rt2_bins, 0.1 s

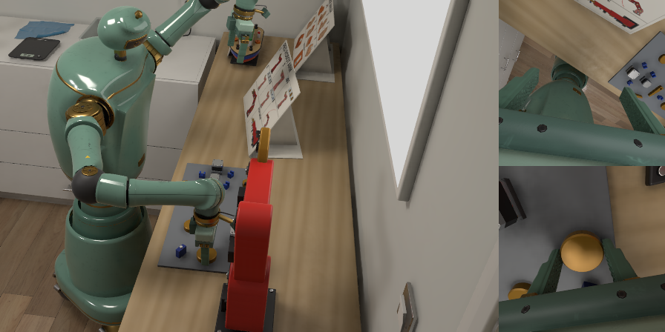R 527 -452 27, 2 0 -100, 13 -99 0, 55. L 441 176 341, -14 -2 -99, 48 -88 -5, 110. Base. Camera 808 -1513 1128, -14 80 -59, 97 21 6

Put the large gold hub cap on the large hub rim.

0 129 125 133 129 116 129 151 128 128 128 128 128 128 0 128 128 128
